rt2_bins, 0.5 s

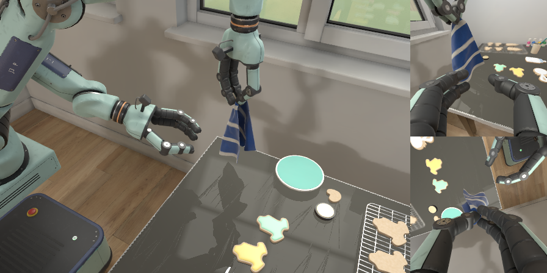R 430 -723 1032, 0 0 -100, 39 92 0, 0, tips 0 -9 177, 15 6 178, -15 7 179. L 342 -628 914, 29 -89 -34, -95 -31 0, 40, tips 0 32 177, 15 -31 178, -15 -31 178. Camera -182 -967 1475, 66 36 -66, 49 -87 0

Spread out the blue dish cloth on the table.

0 130 121 128 128 128 31 255 128 128 128 128 128 128 128 128 128 131 121 128 128 128 133 188 128 128 128 128 128 128 128 128 128
